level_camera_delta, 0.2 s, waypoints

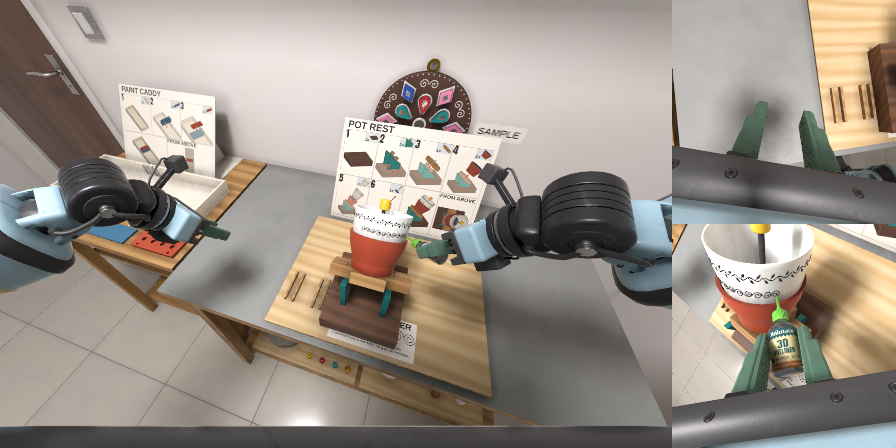R 169 355 271, -45 80 40, 84 23 49, 29. L -249 390 348, 32 85 43, 81 -1 -59, 34. Base. Head 0 47. Camera 1345, 0 73 68, 100 0 0

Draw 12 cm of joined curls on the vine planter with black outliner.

R501500499501499500499 L500500500 B500500500
